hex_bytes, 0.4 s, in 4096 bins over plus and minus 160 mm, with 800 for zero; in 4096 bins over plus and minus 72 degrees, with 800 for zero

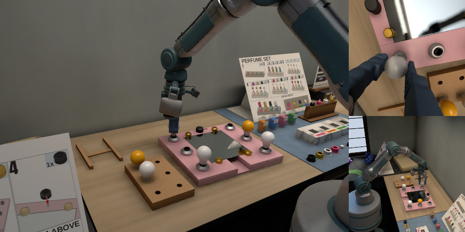R 13 429 892, 0 100 0, -3 0 -100, 41. Base. Camera 514, 1 39 92, 100 -4 0

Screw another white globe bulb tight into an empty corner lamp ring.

72A78C806801809DB6A64800800800
